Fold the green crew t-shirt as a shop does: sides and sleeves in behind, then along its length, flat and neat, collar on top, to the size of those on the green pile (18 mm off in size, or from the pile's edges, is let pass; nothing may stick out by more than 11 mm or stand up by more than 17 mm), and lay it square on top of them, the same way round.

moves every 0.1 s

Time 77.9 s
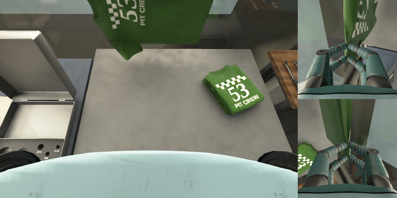C564 R555567394499586550500450586001t518492628i519508629m481510630r481493629e589540301 L452566394500586550500550414000t519509628i519493628m481492629r481508628e414539302 E500564

hold
hold
hold
hold
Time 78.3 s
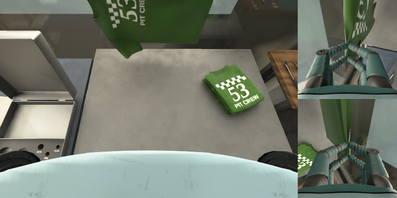C564 R555567394499586550500450586001t518492628i519508629m481510630r481493629e589540301 L452566394500586550500550414000t519509628i519493628m481492629r481508628e414539302 E500564

hold
hold
hold
hold
hold
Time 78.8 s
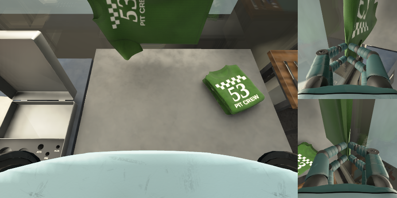C564 R555567394499586550500450586001t518492628i519508629m481510630r481493629e589540301 L452567394500586550500550414000t519509628i519493628m481492629r481508628e414539302 E500564

hold
hold
hold
hold
R500502495499500500500 L499502495498500500500
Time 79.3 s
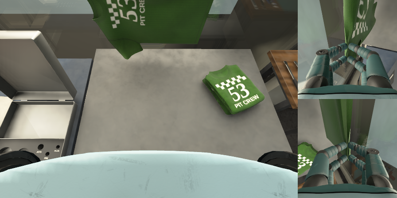C564 R555567394499586550500450586001t518492628i519508629m481510630r481493629e589540301 L452567394500586550500550414000t519509628i519493628m481492629r481508628e414539302 E500564

R500505491497500499500 L499505491497500500500e499497499
R500507488496500499500e502499499 L499508488496500500500e497499498
R500508486496500500500 L500509486496500500500
R499509485496500500500 L499510485496500500500
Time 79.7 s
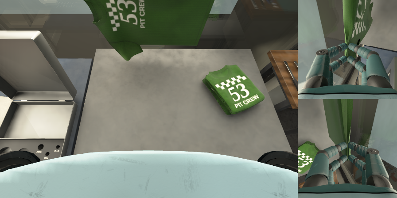C564 R555569391500588547500453588001t518492628i519508629m481510629r481493629e591540300 L451569391500588547500547412000t519509628i519493628m481492629r481508628e413538301 E500564

R500511484495500500500 L500511484496500500500
R500512483495500500500 L499512483496499500500
R500512482495500500500 L499512482495499500500
R500513481496500500500 L500513480495500500500
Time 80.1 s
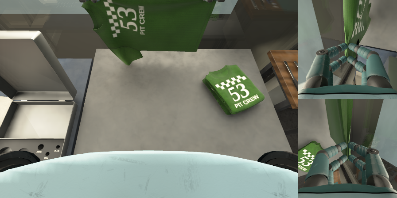C564 R555573386500591542500458591001t518492629i519508629m481509629r481493629e593541299 L451573386500590543501543410000t519509628i519493628m481492629r481508628e410540300 E500564

R500514479496500500500 L500514479495500500500
R500515478496500500500 L500515478496500500500
R500515477496500500500 L500515477496500500500
R500516476495500500500 L500516476496500500500
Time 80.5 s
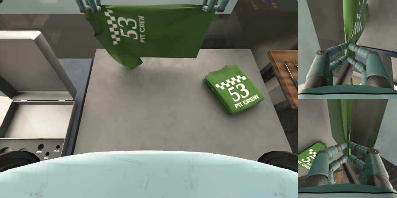C564 R555578379500592539500461592001t518492629i519508629m481509629r481493629e597544297 L451578379500592539501539408000t519510628i519493628m481492629r481508628e406542298 E500564

R501516474495500500500 L500517474495500500500
R501517472495500500500 L500517473495500500500
R500517471496500500500 L500518471495500500500
R500518470496500500500 L500518470496500500500
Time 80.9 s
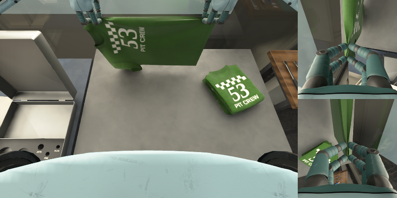C564 R555584371500594534500466594001t518492629i519508629m481509629r481493629e602546294 L451584370499594534501534406000t519510628i519493628m481492629r481508628e402545295 E500564

R500519470495500500500 L500518469496500500500
R500519469495500500500e513504489 L499519469496500500500
R500520468495500500500 L500520468495500500500e488505491
R500520468495500500500 L500520468495500500500e488503490
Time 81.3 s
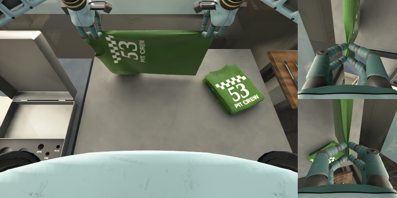C564 R555591361500595530499470595001t518491629i519508629m481509629r481492629e607548290 L451591361499595530501530405000t519510628i519493628m481492629r481508628e397547292 E500564

R500520468495500500500 L500520468495500500500e489503490
R501520469495500500500 L500520469495500500500e489505490
R501520469496500500500 L500520469495500500500e490507490
R500520469496500500500 L500520469496500500500
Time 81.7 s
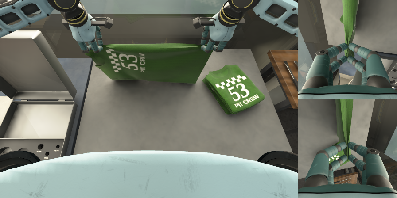C564 R555597351500597525500475597001t518491629i519508629m481509629r481492629e610550286 L452597351499597525501525403000t519510628i519493628m481492629r481508628e393548289 E500564

R500520469496500500500 L500520469496500500500
R500520469496500500500 L499520469496500500500
R500520469496500500500 L500520469496500500500
R501520469496500500500 L500520469496500500500
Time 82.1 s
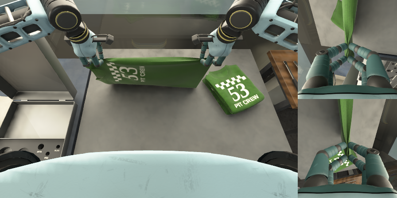C564 R555604342500598522499478598001t518491629i519508629m481509629r481492629e614552282 L452604341499598522501522402000t519510628i519493628m481492629r481508628e390551285 E500564

R501521469 L500521469
R500521469496500500500 L500521469497500500500
R500521469 L500521469497500499500
R500521469496500500500 L500521470496500499500
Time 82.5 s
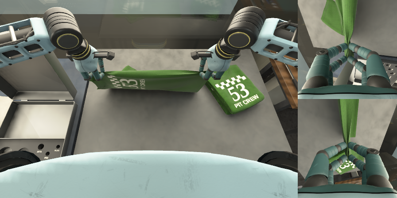C564 R555611332500598518499482598001t518492629i519508629m481509629r481492629e617554277 L452611331500598519501519402000t519510628i519493628m481492629r481508628e387554281 E500564

R501522470496500500500 L500522470496500500500
R500522471496500500500 L500522471496500500500
R500523471 L500523471
R500523471 L500523472
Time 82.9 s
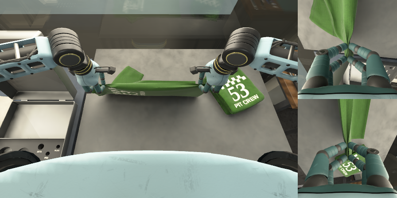C564 R555619323500599515499485599001t518492629i519508629m481509629r481492629e619556274 L452619322500599515501515401000t519510628i519493628m481492629r481508628e385556278 E500564

R500524472 L500524472
R500524472500500500500 L500524472500500500500
R500525473501500500500 L500525473501500500500
R500525474 L500525473
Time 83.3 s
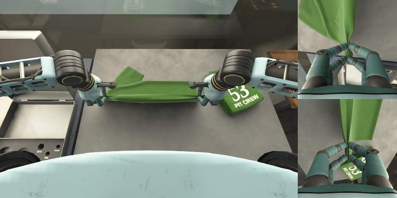C564 R555627314501599516499484599001t518492629i519508629m481509629r481492629e621558270 L452627314500599515501515401000t519510628i519493628m481492629r481508628e383559275 E500564

R500526474501500500500 L500526474501500500500e496506492
R501527474501500501500 L500527474501500500500
R501525476 L500526476502500500500
R500518482501500500500 L500518482
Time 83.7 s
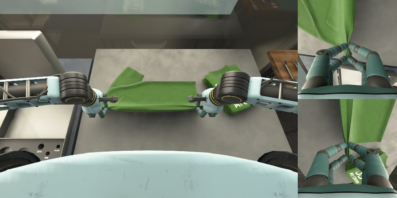C564 R555636306500599517500483599001t518492629i519508629m481509629r481492629e622561266 L452636306499599517501517401000t519510628i519493628m481492629r481508628e382562272 E500564

R500509489501500500500
hold
R500501499
hold
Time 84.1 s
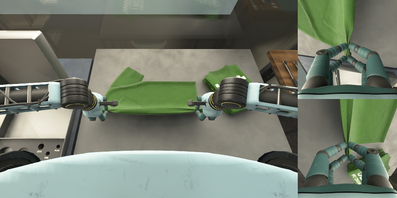C564 R555637305500598518499482598001t518492629i519508629m481509629r481492629e622561265 L452637304500598518501518402000t519510628i519493628m481492629r481508628e382562271 E500564

hold
R500499499 L500500499
hold
R500500498 L500501499
R500506494502500500500 L499506495502500500500
R500513489505500500500 L499513489505500500500
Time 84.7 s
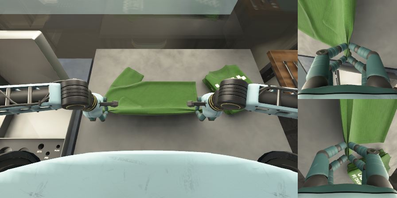C564 R555638304500598519500481598001t518492629i519508629m481509629r481492629e622562265 L452638304500598519501519402000t519510628i519493628m481492629r481508628e382563271 E500564

R500518485508500500500 L500518484508500500500
R500519483509500500500 L500520482509501500500
R500519482509500500500e501505493 L501519482509501500500
R500518483509500500500 L500518483509500500500
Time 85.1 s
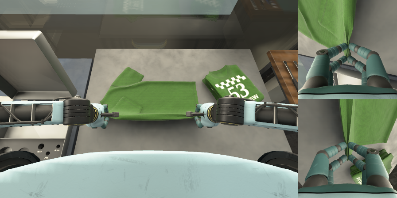C564 R555644300500596528500472596001t518492629i519508629m481509629r481493629e623564262 L452645299499596528500528404000t519510628i519493628m481492629r481507628e382566269 E500564

R499517484509500500500 L500516484509500500500
R499515484509500500500 L500515485510500499500
R500514485510500500500 L500514485510500500500
R500513485511500500500 L500514485511500500500
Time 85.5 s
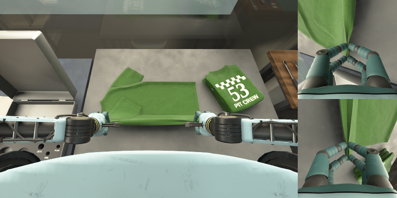C564 R555650295500592538500462592001t518492628i519508629m481509629r481493629e623566260 L452650295500592538500538408000t519510628i519493628m481492629r481507628e382570266 E500564

R500513486512500500500 L500513486512500500500
R500512486513500501500 L500512486513500500500
R500511487513499501500 L500511487513500500500
R500509487513499500500 L500509487513500500500
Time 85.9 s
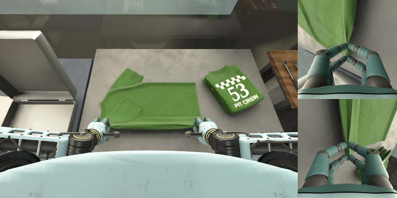C564 R555654291500586551500449586000t518492628i519509629m481510630r481493629e622569257 L452654291499586551500551414000t519509628i519493628m481492629r481507628e383574263 E500564

R500508488512500500500 L500509488512500500500
R500508489512500500500 L500508490512501500500i500536471e505512498
R500507491510500500500 L500507491510501500500
R499506492508500500500i500462469 L500506492509501500500
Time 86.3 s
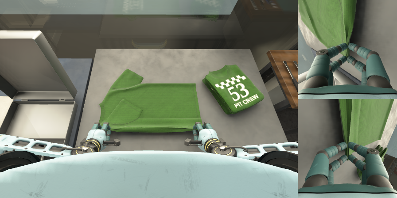C564 R555656289500579561499439579000t518492628i519509629m481510630r481493629e621573256 L452656288500579561500561421000t519509628i519493628m481492629r481507628e384578262 E500564

R500505493507500500500 L500505493507500500500
R500505494506500500500 L500505493506500499500
R500505494506500500500 L501504494505500499500
R500504494506500500500 L500504494505500500500
